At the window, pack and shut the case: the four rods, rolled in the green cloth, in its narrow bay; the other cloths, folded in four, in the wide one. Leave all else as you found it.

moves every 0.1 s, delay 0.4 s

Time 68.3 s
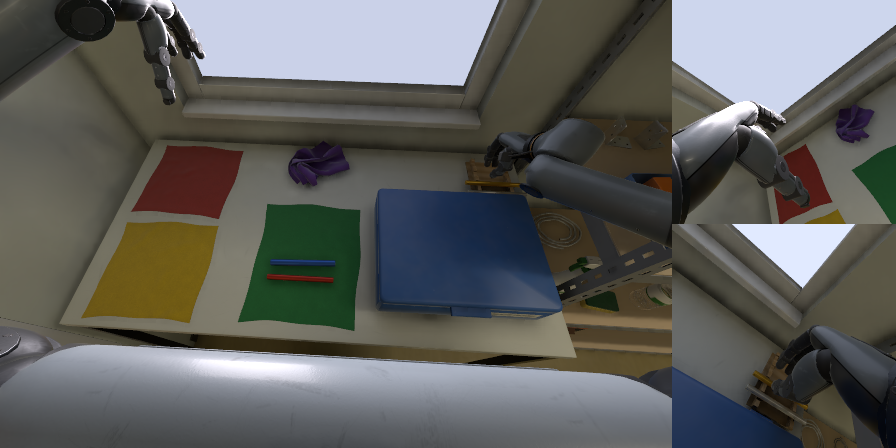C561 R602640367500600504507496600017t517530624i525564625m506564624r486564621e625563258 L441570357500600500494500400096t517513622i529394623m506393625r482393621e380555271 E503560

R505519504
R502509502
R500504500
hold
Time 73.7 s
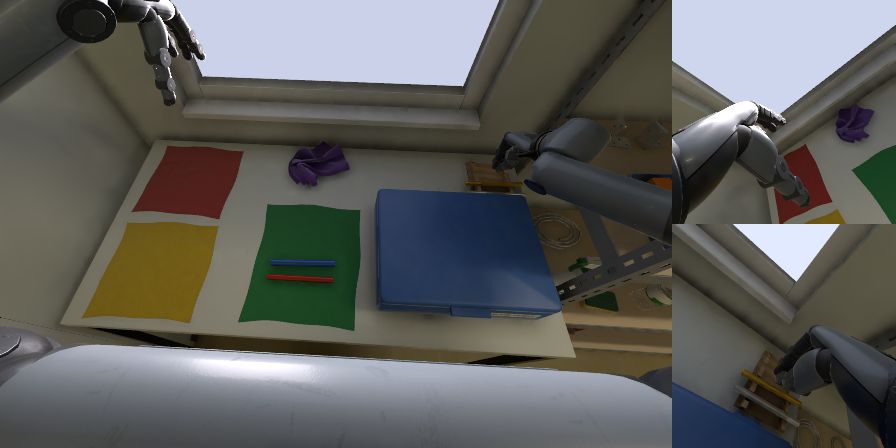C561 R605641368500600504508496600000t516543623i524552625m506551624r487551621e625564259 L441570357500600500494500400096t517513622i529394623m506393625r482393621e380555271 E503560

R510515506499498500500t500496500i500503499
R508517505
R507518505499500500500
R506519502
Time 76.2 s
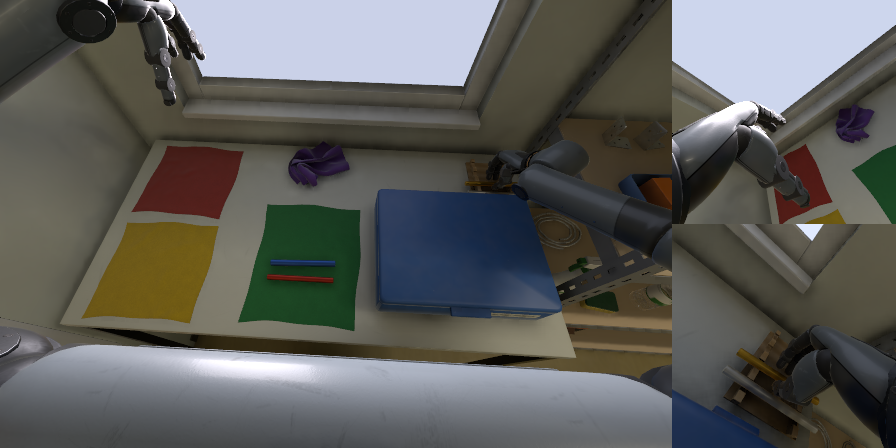C561 R613662372500600500505500600018t516530623i525564624m506564625r486565621e618574267 L441570357500600500494500400096t517513622i529394623m506393625r482393621e380555271 E503560

R500503500
hold
hold
hold
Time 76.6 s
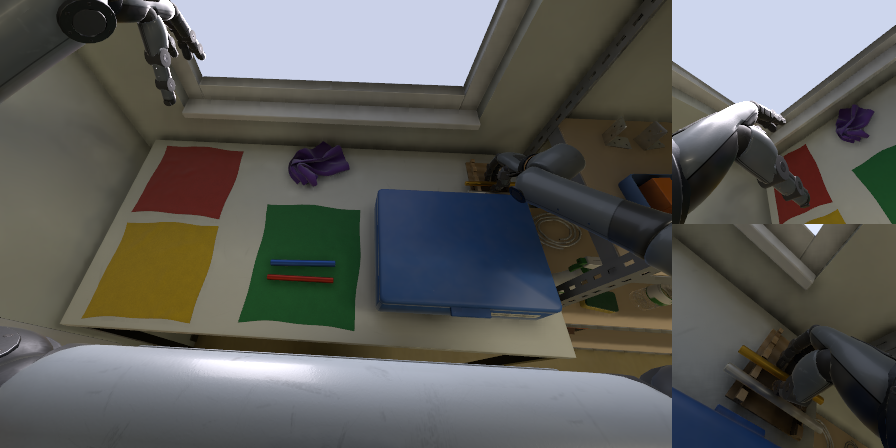C561 R613664372500600500505500600018t516530623i525564624m506564625r486565621e617576268 L441570357500600500494500400096t517513622i529394623m506393625r482393621e380555271 E503560

Rt500503500i500496500m500495499r500496500
Rt500504500m500494499
Ri500496500r500496500
Rt500503500i500496500m500495500r500496500
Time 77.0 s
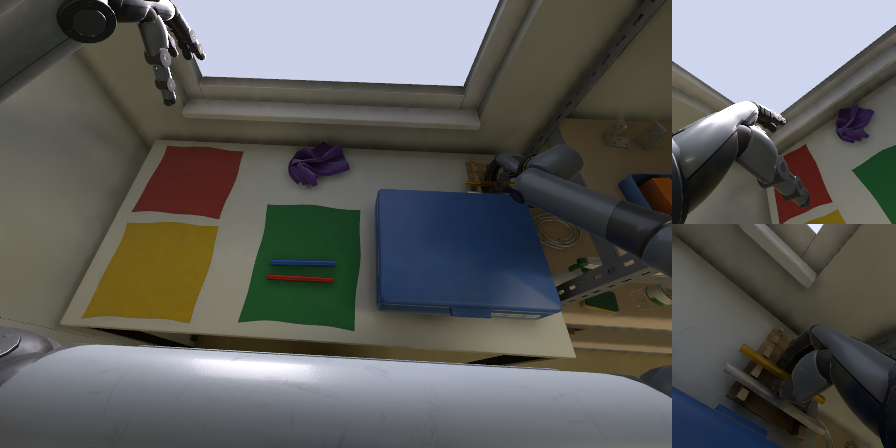C561 R613665372500600500505500600018t516530623i525564624m506564625r486565621e617576268 L441570357500600500494500400096t517513622i529394623m506393625r482393621e380555271 E503560

Rt500498500i500496500m500501500r500496500
Ri500495500m500501500r500496500
Rt501501500i500499500m500499500r501494500
Rt501509498i500498499m500496499
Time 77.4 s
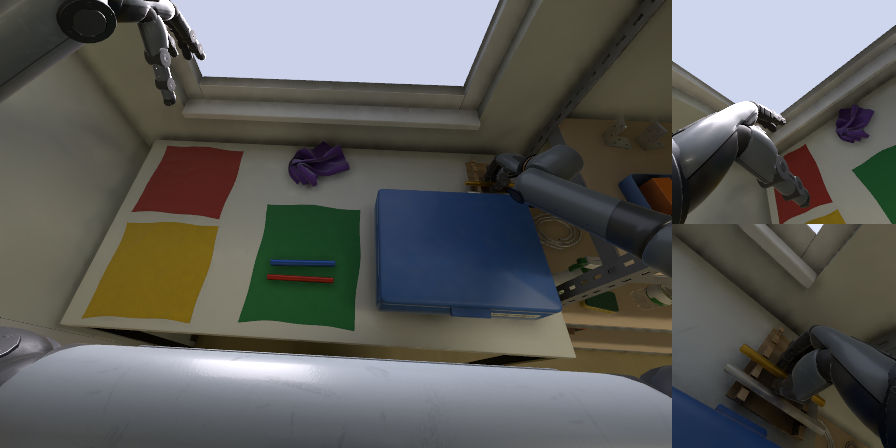C561 R613665372500600500505500600011t516533623i525560624m506559624r486561621e617576268 L441570357500600500494500400096t517513622i529394623m506393625r482393621e380555271 E503560

Rt502516496i500496498m500495499r500499500
Rt502516495i499492497m500495498r500497499
Rr500496499
Rt501514496i499490496m500495498r500496498
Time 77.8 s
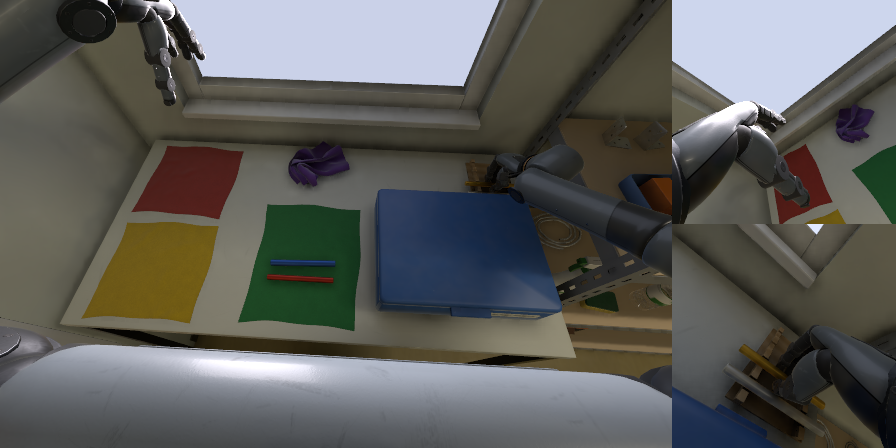C561 R613665372500600500505500600010t517531623i524557625m506559625r487556621e617576268 L441570357500600500494500400096t517513622i529394623m506393625r482393621e380555271 E503560

hold
hold
R500498500m500497499r500498499
R500496500
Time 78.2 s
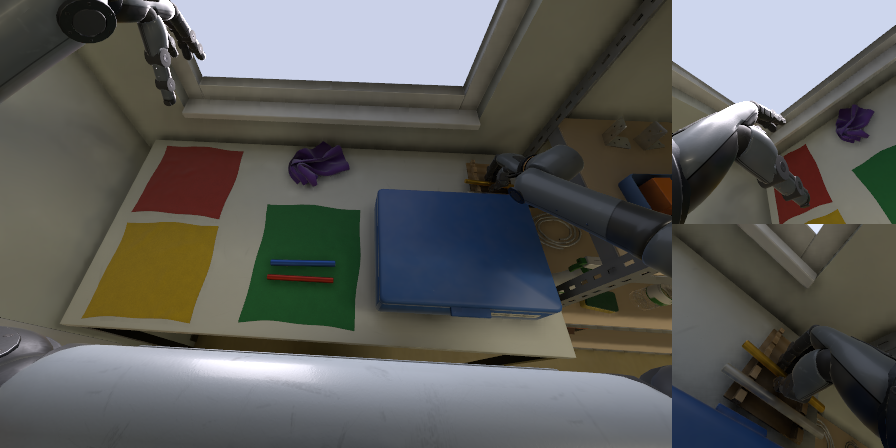C561 R613665372500600500505500600006t517534623i524558625m506557624r487555621e617576268 L441570357500600500494500400096t517513622i529394623m506393625r482393621e380555271 E503560

R500494500
R500492500
R500490500t501514495m500496498
R500489500t501508497i500496499
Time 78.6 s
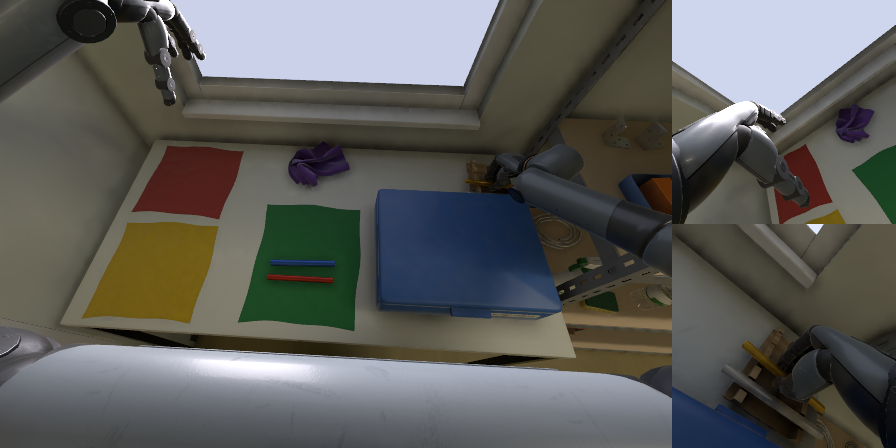C561 R613664372500600500505500600006t517534623i524557624m506556624r487555620e617576268 L441570357500600500494500400096t517513622i529394623m506393625r482393621e380555271 E503560

R500489500t501503499i500498500m500499500r500501500
R499490500m500500501
R500493500
Rt501504499i500497499
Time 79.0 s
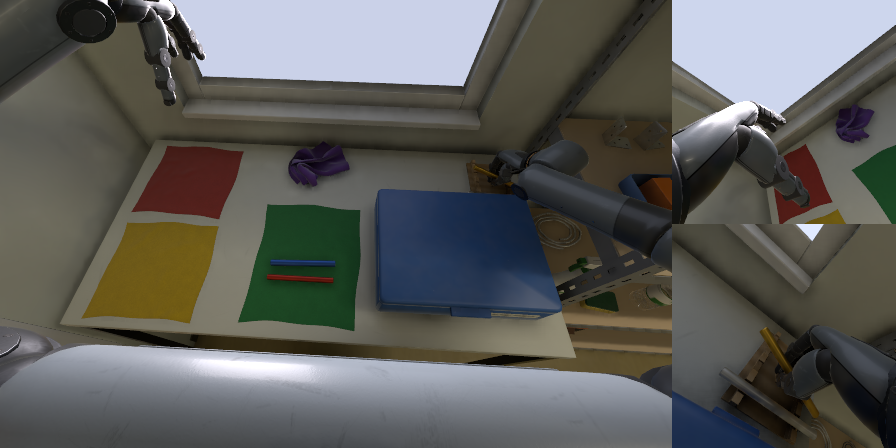C561 R613661372500600500505500600000t517542621i524552622m506553623r487554620e618575267 L441570357500600500494500400096t517513622i529394623m506393625r482393621e380555271 E503560

Rt500501500i500499500r500501500
hold
R500499500
R498493500
